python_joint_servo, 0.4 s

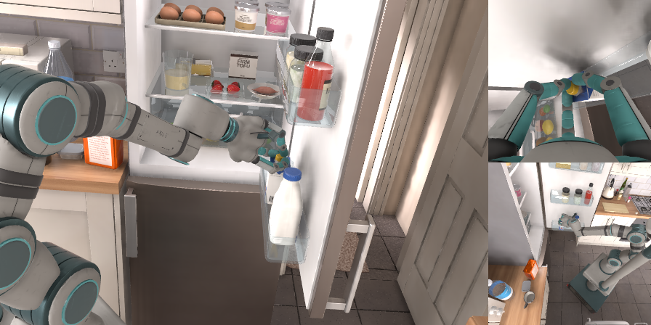R joints -17 -33 54 102 -87 30 -73, 649 45 192, 82 -26 -51, -48 17 -86, 13, tips 0 -8 176, 19 4 177, -21 6 176. Camera -177 -545 723, 66 57 -49, 69 -72 10
arm.servo_j([-0.301, -0.568, 0.942, 1.787, -1.515, 0.519, -1.274])
arm.gripper.move(0.013)
arm.move_thumb(0.000, -0.008, 0.176)
arm.move_index(0.019, 0.004, 0.177)
arm.move_middle(-0.021, 0.006, 0.176)

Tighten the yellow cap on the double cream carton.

arm.servo_j([-0.440, -0.336, 0.892, 1.632, -1.304, 0.881, -1.196])
arm.gripper.move(0.000)
arm.move_thumb(0.000, 0.014, 0.162)
arm.move_index(-0.011, -0.006, 0.156)
arm.move_middle(0.008, -0.004, 0.158)
